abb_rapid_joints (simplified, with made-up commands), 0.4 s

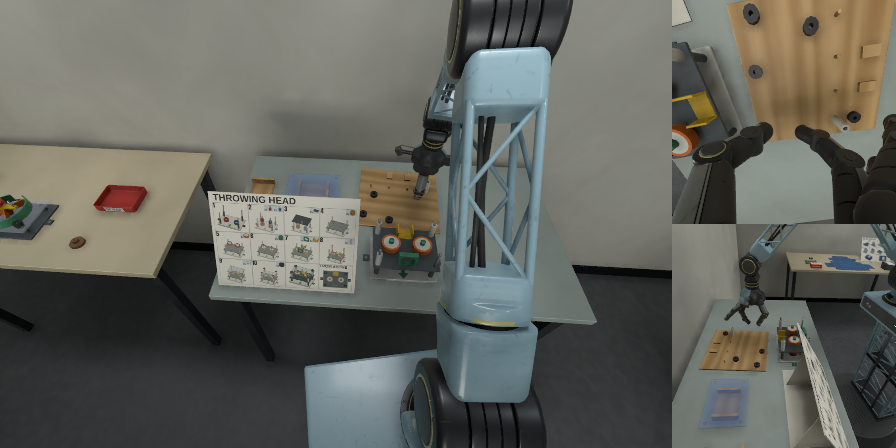R joints 8 40 -9 100 9 40 4, 720 -172 960, 0 0 -100, 90 -44 0, 29, tips 0 -27 176, 30 124 157, 0 25 178, -30 125 157. Torso joints 569. Base. Camera 15 195 1714, 61 -8 -79, -12 -99 0
MoveAbsJ [7.7,40.4,-9.4,100.3,9.3,40.0,4.2], v10, fine, tool0;
g_MoveTo 29.0;
Set_thumb [0.0,-27.0,175.8];
Set_index [30.3,124.2,157.0];
Set_middle [0.0,25.3,178.3];
Set_ring [-30.3,125.0,156.6];
Set_torso [569.4];
Set_base [0.0,0.0,0.0];

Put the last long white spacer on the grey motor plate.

MoveAbsJ [11.1,51.1,-10.6,82.2,11.2,47.9,6.1], v300, fine, tool0;
g_MoveTo 29.4;
Set_thumb [0.0,-27.8,175.6];
Set_index [30.3,123.6,157.7];
Set_middle [0.0,26.1,178.0];
Set_ring [-30.3,125.0,156.8];
Set_torso [568.5];
